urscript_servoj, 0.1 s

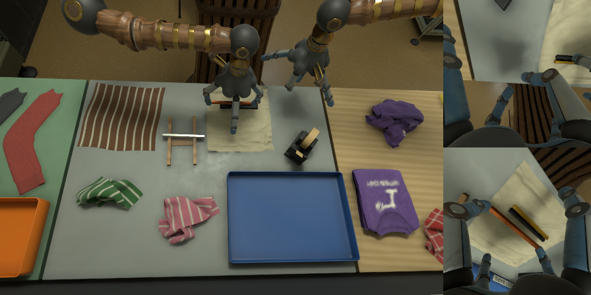R joints 46 48 -115 121 42 -94 -8, 412 -33 62, 0 0 -100, -2 100 0, 144, tips 0 -83 179, 116 0 177, 0 81 179, -116 0 177. L joints 52 82 -136 139 47 -69 -122, 348 194 105, 0 0 -100, 76 -65 0, 32, tips 0 26 179, 146 0 157, 0 -26 179, -146 0 157. Torso joints 478. Base. Camera 890 -125 800, -37 7 -93, 1 100 7
servoj([0.7950, 0.8344, -2.0032, 2.1145, 0.7360, -1.6483, -0.1362]) # right
rq_move(67) # right
set_thumb([0.000, -0.083, 0.179]) # right
set_index([0.116, 0.000, 0.177]) # right
set_middle([0.000, 0.081, 0.179]) # right
set_ring([-0.116, 0.000, 0.177]) # right
servoj([0.9100, 1.4259, -2.3711, 2.4301, 0.8269, -1.2114, -2.1223]) # left
rq_move(214) # left
set_thumb([0.000, 0.026, 0.179]) # left
set_index([0.146, 0.000, 0.157]) # left
set_middle([0.000, -0.026, 0.179]) # left
set_ring([-0.146, 0.000, 0.157]) # left
set_torso([0.478])
set_base([0.000, 0.000, 0.0000])

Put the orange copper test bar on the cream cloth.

servoj([0.7628, 0.8113, -2.0010, 2.0948, 0.7177, -1.6457, -0.1205]) # right
rq_move(86) # right
set_thumb([0.000, -0.069, 0.179]) # right
set_middle([0.000, 0.060, 0.178]) # right
set_middle([0.000, -0.025, 0.179]) # left
set_base([0.000, 0.000, -0.0001])
